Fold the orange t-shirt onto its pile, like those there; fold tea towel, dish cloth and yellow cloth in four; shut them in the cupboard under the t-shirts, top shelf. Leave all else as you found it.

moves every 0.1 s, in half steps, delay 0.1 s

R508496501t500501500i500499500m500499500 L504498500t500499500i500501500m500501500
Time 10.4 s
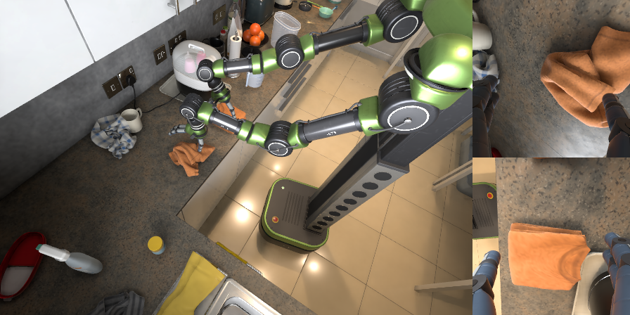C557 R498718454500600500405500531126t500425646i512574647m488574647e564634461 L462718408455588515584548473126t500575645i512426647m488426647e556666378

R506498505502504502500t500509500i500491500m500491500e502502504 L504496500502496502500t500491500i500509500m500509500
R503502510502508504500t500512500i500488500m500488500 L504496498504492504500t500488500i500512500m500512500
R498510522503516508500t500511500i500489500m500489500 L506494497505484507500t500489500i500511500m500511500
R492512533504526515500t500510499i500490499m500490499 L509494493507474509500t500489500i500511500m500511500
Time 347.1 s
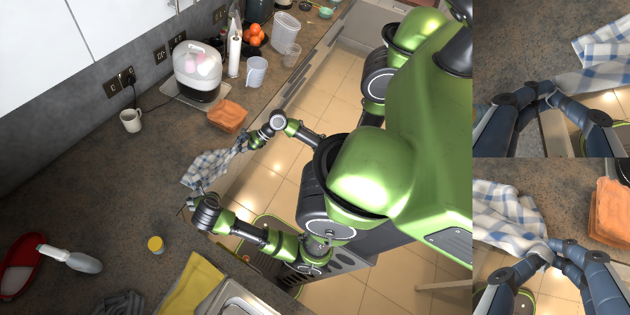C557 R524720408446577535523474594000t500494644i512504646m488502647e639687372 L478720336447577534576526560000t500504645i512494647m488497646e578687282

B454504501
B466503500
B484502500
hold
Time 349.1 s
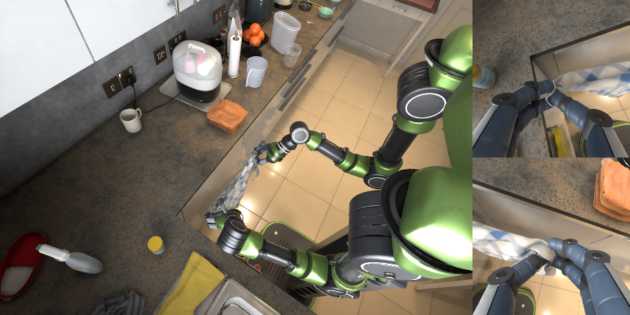C557 R541720394445576535523474594000t500494644i512504646m488502647e654687360 L496719322446577534575526561000t500504645i512494647m488497646e594687269

hold
hold
hold
hold
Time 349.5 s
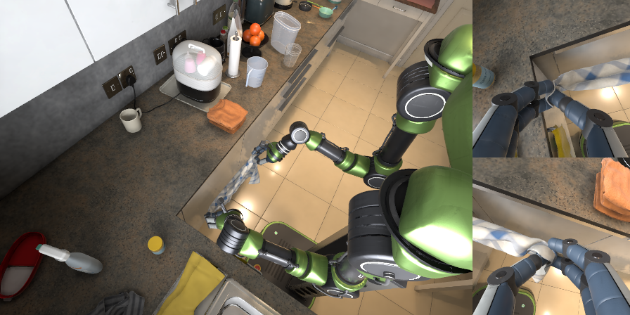C557 R541720394445576535523474594000t500494644i512504646m488502647e654687360 L496720322446577534575526561000t500504645i512494647m488497646e594687269

hold
hold
hold
hold
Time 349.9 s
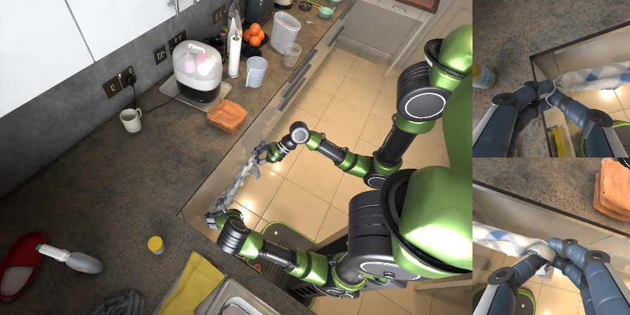C557 R541720394445576535523474594000t500494644i512504646m488502647e654687360 L496720322446577534575526561000t500504645i512494647m488497646e594687269

hold
hold
hold
hold
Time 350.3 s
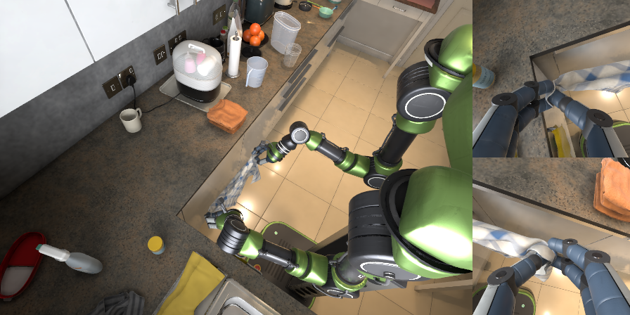C557 R541720394445576535523474594000t500494644i512504646m488502647e654687360 L496720322446577534575526561000t500504645i512494647m488497646e594687269

hold
hold
hold
hold
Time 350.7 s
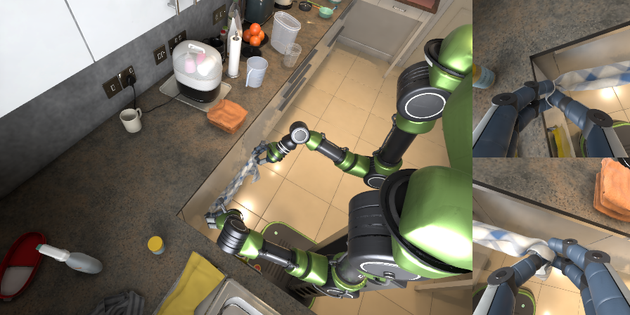C557 R541720394445576535523474594000t500494644i512504646m488502647e654687360 L496720322446577534575526561000t500504645i512494647m488497646e594687269

hold
hold
hold
hold
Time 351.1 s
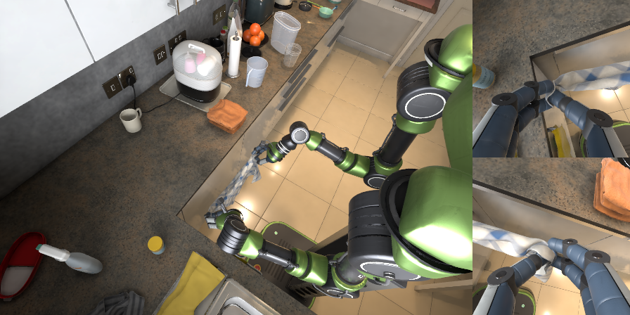C557 R541720394445576535523474594000t500494644i512504646m488502647e654687360 L496720322446577534575526561000t500504645i512494647m488497646e594687269

hold
hold
hold
hold
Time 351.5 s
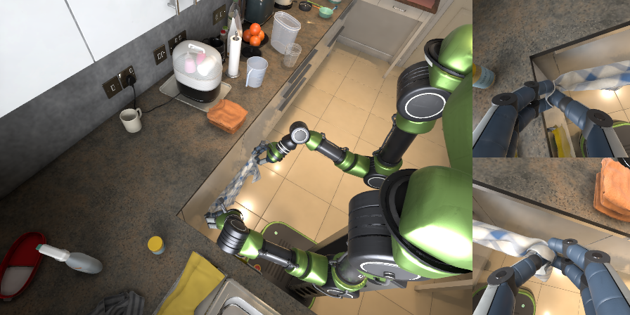C557 R541720394445576535523474594000t500494644i512504646m488502647e654687360 L496720322446577534575526561000t500504645i512494647m488497646e594687269

hold
hold
hold
hold
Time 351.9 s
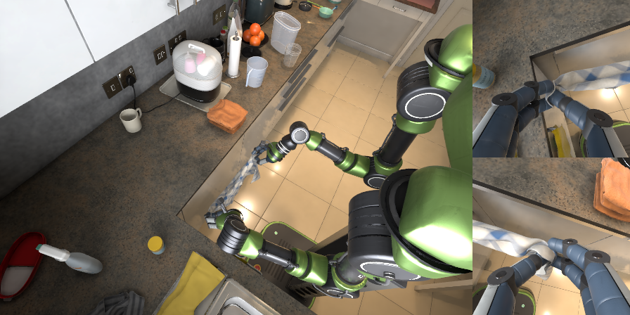C557 R541720394445576535523474594000t500494644i512504646m488502647e654687360 L496720322446577534575526561000t500504645i512494647m488497646e594687269

B507500500
B519500500
B533499500
B544499500
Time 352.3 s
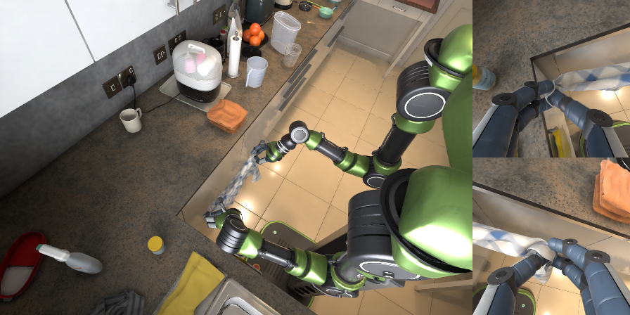C557 R539719395445576535523473594000t500494644i512504646m488502647e651687362 L494719323445576535575526561000t500504645i512494647m488497646e591687271

B551499500
B553499500
B549499500
B540500500
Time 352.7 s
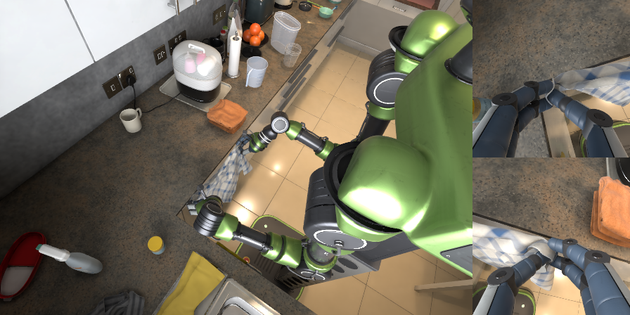C557 R520720408446576535523474594000t500494644i512504646m488502647e634687373 L475720336446577534575526561000t500504645i512494647m488497646e574688283

B528500500
B514500500
hold
hold
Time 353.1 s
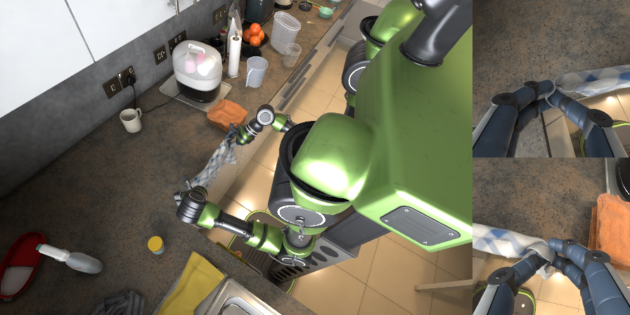C557 R509720415446577535523474594000t500494644i512504646m488502647e624687380 L464720343446577534575526561000t500504645i512494647m488497646e564687289

hold
hold
hold
hold
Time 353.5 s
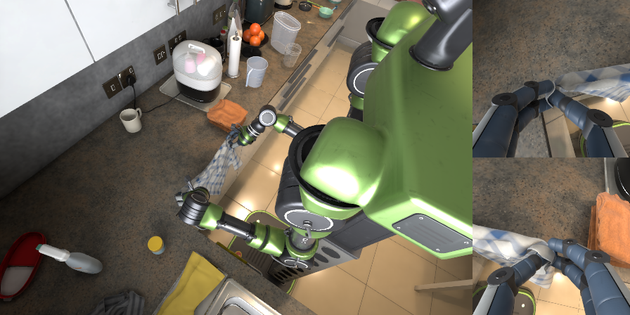C557 R511719414445576535523473594000t500494644i512504646m488502647e624687380 L466719342446576535575526561000t500504645i512494647m488497646e564687289

hold
hold
hold
hold
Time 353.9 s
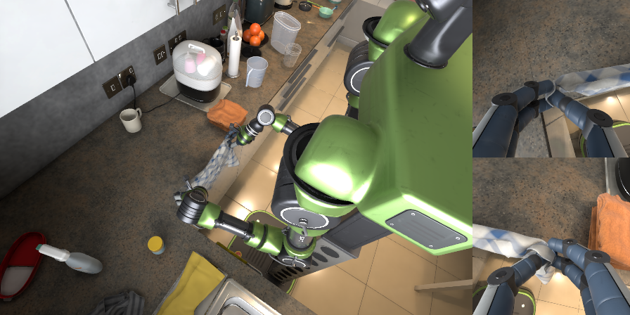C557 R510720414446576535523474594000t500494644i512504646m488502647e623687380 L465720342446577534575526561000t500504645i512494647m488497646e564687289

R498502500 L493498505
R494504503 L484498514502500502500
R489508505 L469496525
R485510504 L460494534502500504500
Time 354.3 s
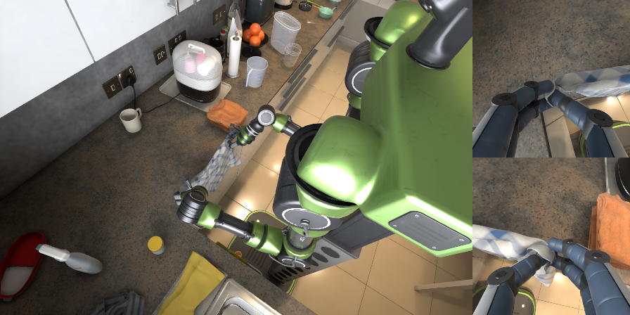C557 R510720414445576535523474594000t500494644i512504646m488502647e623687380 L464719343446576535575526561000t500504645i512494647m488497646e562688289

R483512504 L454492537503500506500
R483512504 L453494539
R483512506 L453494539504500504500
R483512506 L453494539504500504500
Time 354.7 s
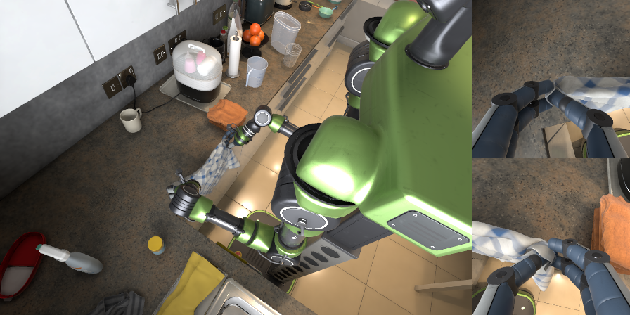C557 R507722415446576535523474594000t500494644i512504646m488502647e621688381 L456719350443574536574527561000t500504645i512494647m488497646e554689291

R483512506 L453492539503500506500
R481512506 L453490539503500506500
R479510510 L455490539503500506500
R475510511 L456490537505500507500
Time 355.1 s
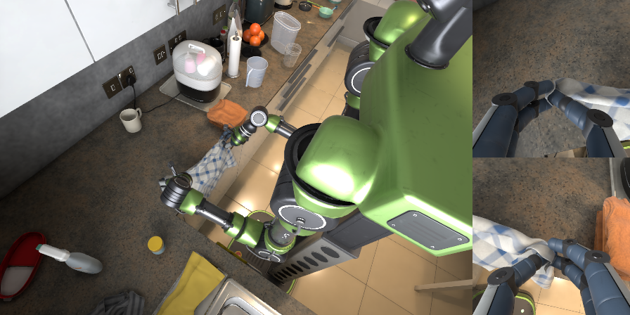C557 R503724417446576535523474594000t500494644i512504646m488502647e617688382 L447717357441572537573528562000t500504645i512494647m488497646e545690294

R470510515 L456488537505500509500
R466508516 L454484537505500509500
R464508520 L454482535505500509500
R461506524 L454482535507500509500
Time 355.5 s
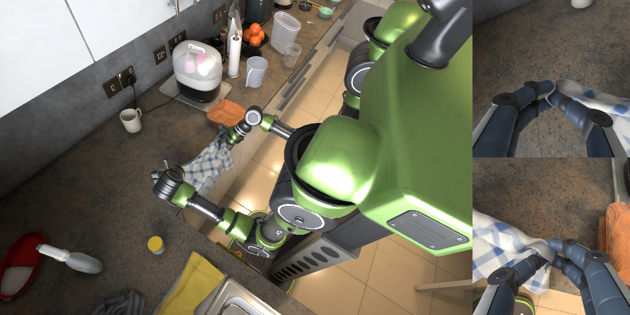C557 R498726419446576535523474594000t500494644i512504646m488502647e612689384 L439716364438568539572530563000t500504645i512494647m488497646e538690297

R459506524 L454482535507500511500
R459506524 L456482535507500511500
R459506524 L456482535507500511500
R457506525 L456482535507500511500
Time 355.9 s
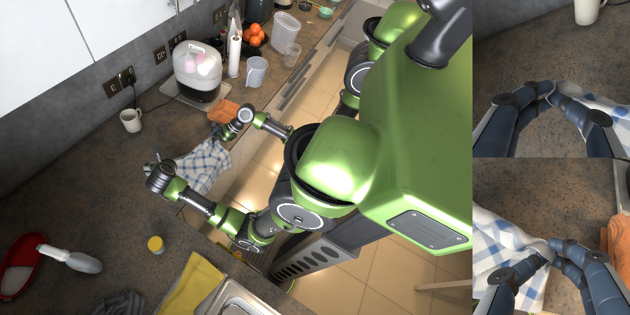C557 R490728423446576535523474594000t500494644i512504646m488502647e604690388 L430713370434563541570531564000t500504645i512494647m488497646e531689301

R457504525 L454482535505500509500
R455502525 L454480535505500509500
R455502525 L454478535505500509500
R455500527502500502500 L454478535507500511500
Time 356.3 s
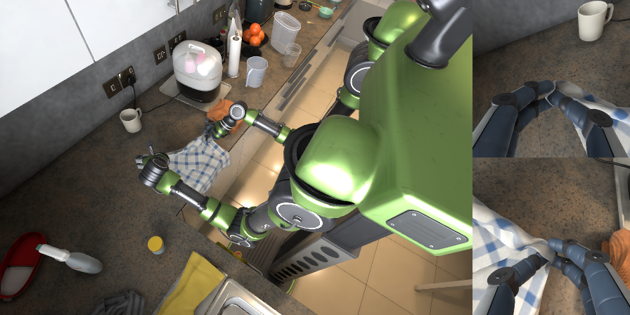C557 R482729428446576535523474594000t500494644i512504646m488502647e596690391 L421710377431558543569533565000t500504645i512494647m488497646e524688304

R455500529 L456478533507500511500
R453498529502500504500 L456476533507500511500
R453498529 L456476533505500509500
R453498529502500504500 L456478531505500509500
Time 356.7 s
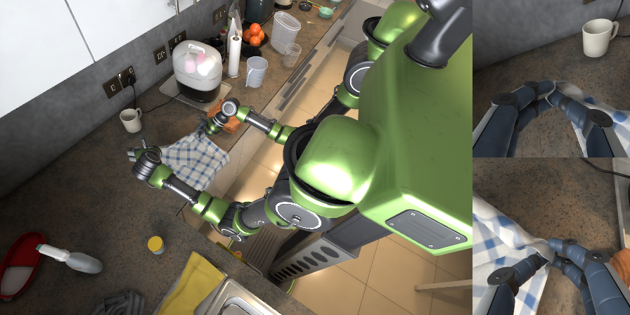C557 R473729433445576535523473594000t500494644i512504646m488502647e587689395 L413706383428552545566535566000t500504645i512494647m488497646e517686308

R461498524 L463480526505500507500
R472498517 L474484519503500506500
R487498509 L487490511
R496498504
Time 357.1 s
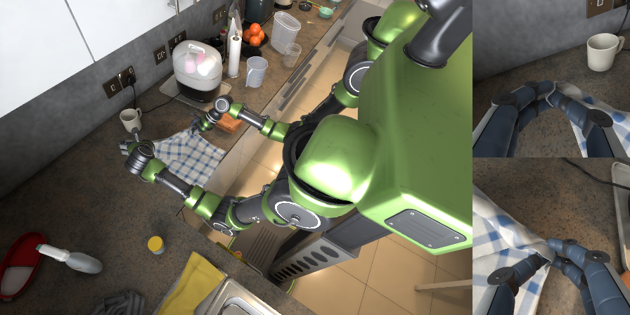C557 R466730438444574536523473593000t500494644i512504646m488502647e580687398 L405703388426548547565536567000t500504645i512494647m488497646e511684311

hold
hold
hold
hold
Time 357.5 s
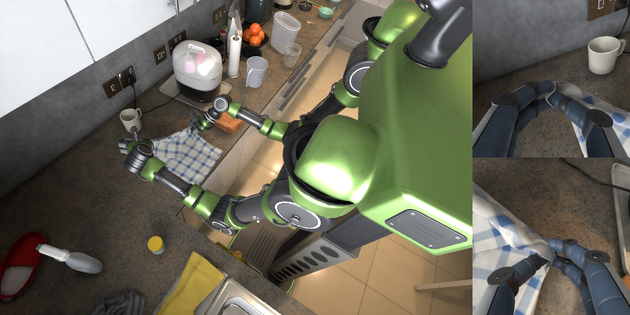C557 R465729438443574536523473593000t500494644i512504646m488502647e579687399 L404702389425547547565536567000t500504645i512494647m488497646e511683312

hold
hold
hold
R506490501498504502500 L504500500
R508482505493508505500 L502502504
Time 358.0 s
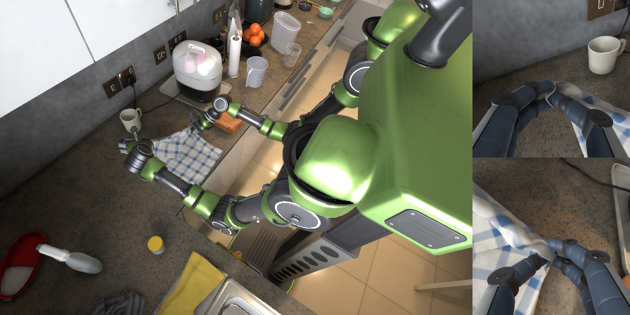C557 R465729438443574536524473593000t500494644i512504646m488502647e579687399 L404702389425547547565536567000t500504645i512494647m488497646e511683312

R513470509487516509500 L501504508
R517464512483522510500 L501504512
R519456514481524512500 L502504514500502498500
R519454514481526512500 L502504514
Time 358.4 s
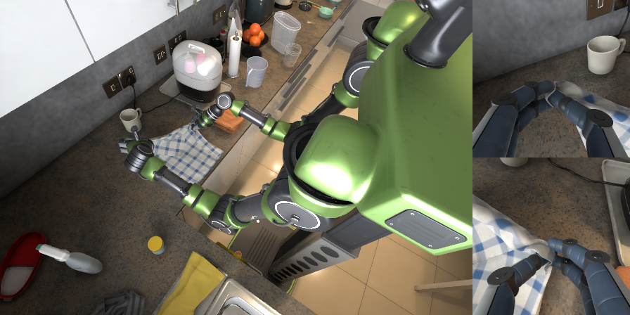C557 R467724440443574535534482592000t500494644i512504646m488502647e582688398 L404703391425547547565536567000t500504645i512494647m488497646e510683312

R518454516480526514500 L500506514
R516454516480526514500 L498508514
R512456517480526516500 L498510514498500498500
R510456517482526516500 L498512516
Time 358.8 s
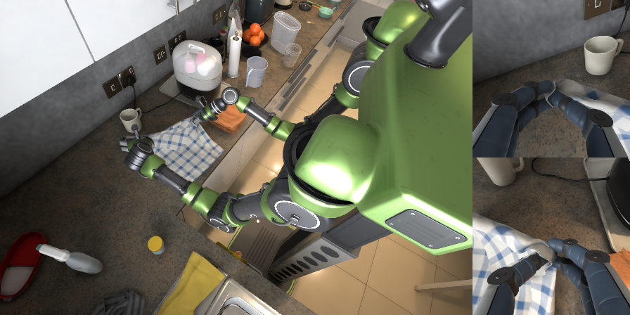C557 R470716443443574535549497587000t500494644i512504646m488501647e585688398 L404705393426548547566535567000t500504645i512494647m488496646e509682313

R506456519482526516500 L498512518
R504454521482526516500 L496514518
R502454520482526518500 L496514520
R502456518484526518500 L494514519498500498500
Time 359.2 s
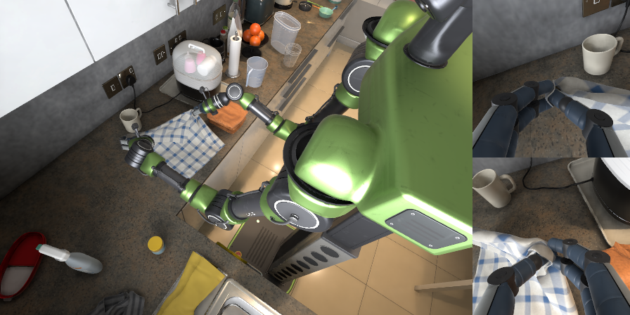C557 R470709447442573536562512577000t500494644i512504646m488501647e587689397 L403707397426549547566535567000t500504645i512494647m488496646e508681315

R502464516486522515500 L496512516
R503472512491516511500 L497508510
R501484506
R502492502498504504500
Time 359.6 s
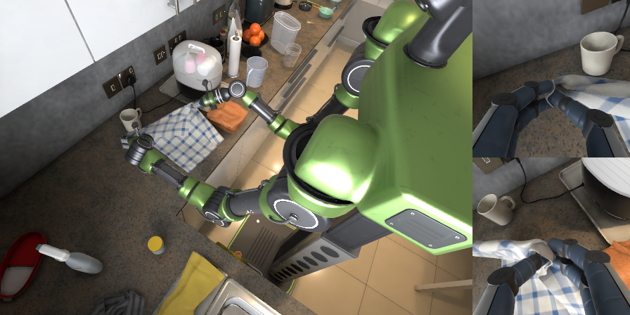C557 R470703449440571537570523568000t500494644i512504646m488501647e588689397 L402710399427550546566535566000t500504645i512494647m488496646e506680317

L502498500
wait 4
R502498498
R500498496 L500498496
R497500490 L497498490
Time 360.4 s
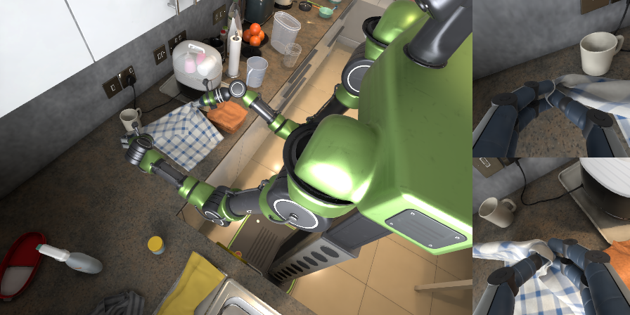C557 R470702450440570538570524567000t500494644i512504646m488501647e588689397 L402710400427550546566535566000t500504645i512494647m488496646e505680318

R490500481500500498500 L490498481502498498500
R479504468500498496500 L479498470
R469504454501496494500 L472498459502498496500
R463506448501496494500 L467498452503496494500
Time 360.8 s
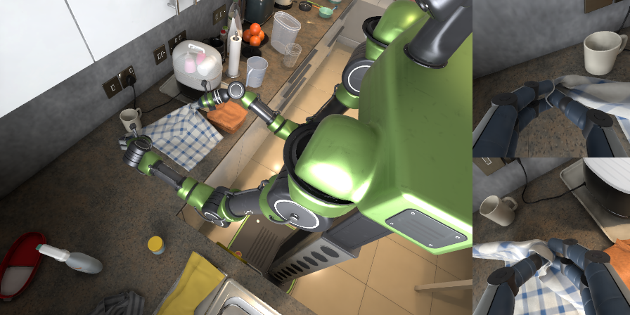C557 R468703447440571537570523567000t500494644i512504646m488501647e587689397 L400710397427550546566534567000t500504645i512494647m488496646e505680317

R464504446501496494500 L465500448503496494500
R463508448501496494500 L465502450503496494500
R465512450501494494500 L467504450503496494500
R465518452501494492500 L469506452503496494500
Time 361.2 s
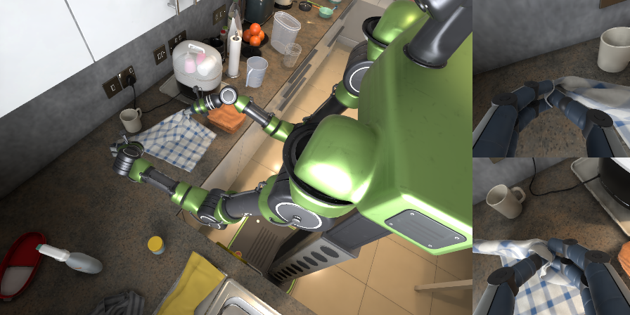C557 R461704438443573537569520569000t500494644i512504646m488501647e583688396 L394710388428552546566531569000t500504645i512494647m488497646e501679314

R467522454499494492500 L471512453501496492500
R466528458499496492500 L473518455501496492500
R466534462499494492500 L475524457501496490500
R469540468499494492500 L478530463501496490500
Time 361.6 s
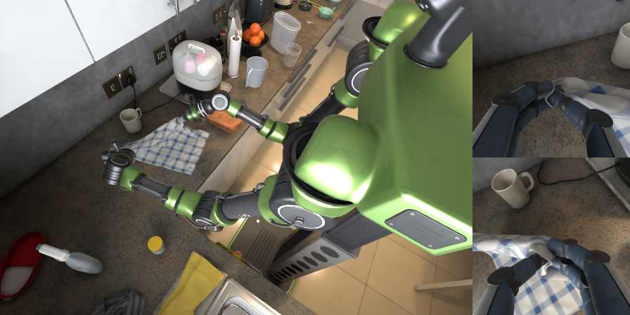C557 R455708429445576535568516572000t500494644i512504646m488501647e578687396 L388713380429555545565527571000t500504645i512494647m488497646e497677312

R473544475499494492500 L481534468501494488500
R478548483499496492500 L486538476499494488500
R481552490497496490500 L490540481497494488500
R484554498497496492500 L495546487497496488500
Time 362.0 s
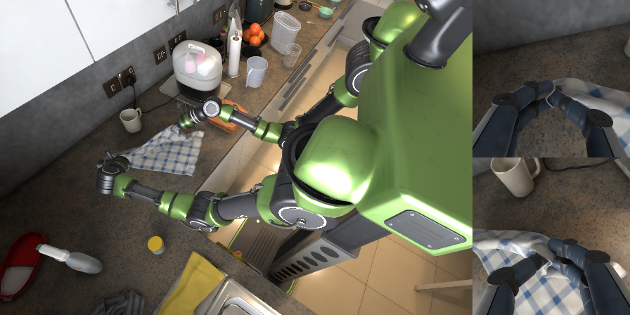C557 R449716425448579533566513574000t500494644i512504646m488501646e573686397 L384719374432559543565522573000t500504645i512494647m488497646e493675311

R488558503497496492500 L497548492497496488500
R489560509497498492500 L498550496497496488500
R489558509497498492500 L500550498497496488500
R491548507497498494500 L502540498497496490500
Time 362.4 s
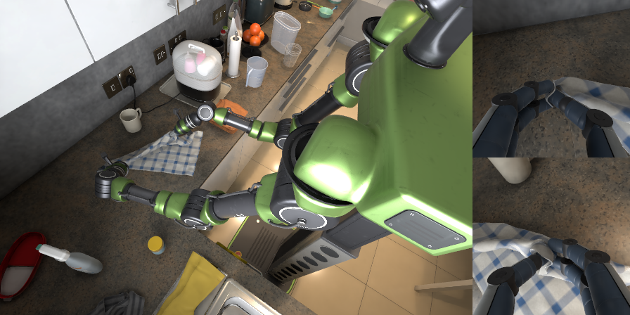C557 R446727425452582530566510575000t500494644i512504646m488501646e568684398 L383728372436565540564518574000t500504645i512494647m488497646e489672312

R495536506497498494500 L502530498497498492500
R500520504 L502514498
R502506502
hold
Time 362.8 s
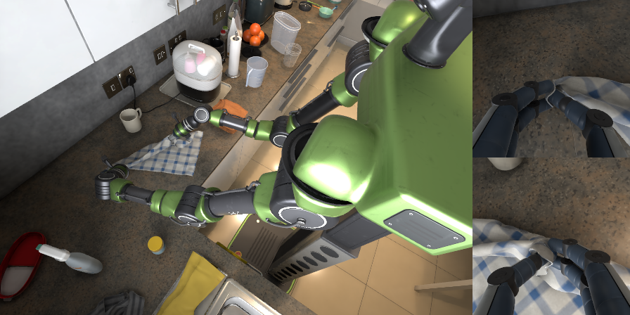C557 R445734426455585528565509575000t500494644i512504646m488501646e565682399 L382735372439569538564515575000t500504645i512494647m488497646e485669313

hold
L504498500
hold
hold
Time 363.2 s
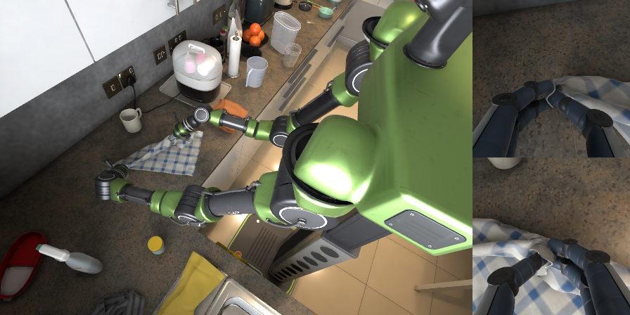C557 R445735426456585528565509575000t500494644i512504646m488501646e565682399 L383735372439569538564515575000t500504645i512494647m488497646e485669313

hold
L504496502
hold
hold
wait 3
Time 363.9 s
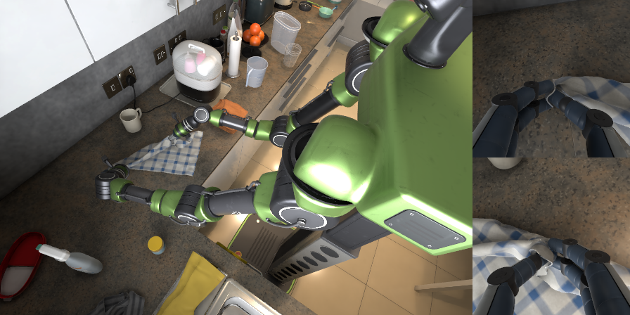C557 R445735426456585528565509575000t500494644i512504646m488501646e565682399 L383735372439569538564515575000t500504645i512494647m488497646e485669313

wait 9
Rt500524485i500481489m500480488
Rt500509493i500495495m500495495
Rt500490500i500512500m500514500
Rt500481501i500517500m500517500
Rt500478503i500520502m500520501
Rt500487502i500513501m500515501
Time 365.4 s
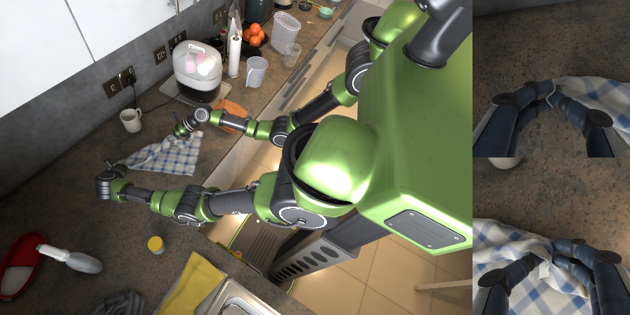C557 R445735426456585528565509575015t500482645i512516646m488513646e565682399 L383735372439569538564515575000t500504645i512494647m488497646e485669313

Rt500496501i500505501m500508501
hold
Rt500501500
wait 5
R504494500
R508484499
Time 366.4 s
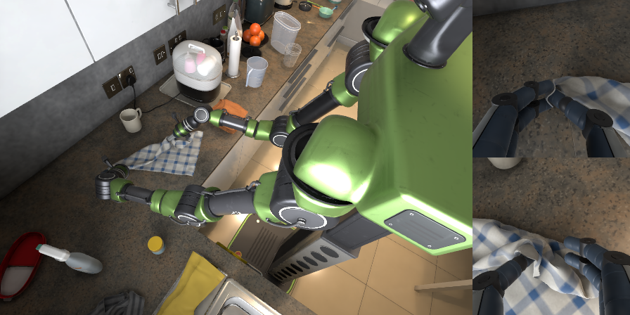C557 R445735426456585528565509575033t500475646i512524647m488524647e564682399 L383735372439569538564515575000t500504645i512494647m488497646e485669313

R516470500
R526456499
R534446498498504500500
R541444494496506500500
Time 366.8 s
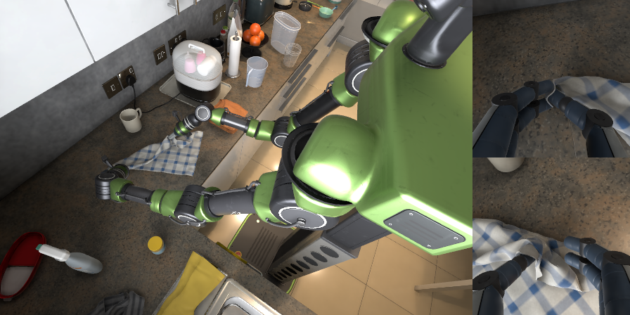C557 R447730426456585528565509575033t500475646i512524647m488524647e567683399 L383735372439569538564515575000t500504645i512494647m488497646e485669313

R547448491494508499500
R549450489492510499500
R554454488490512499500
R556458486490514499500
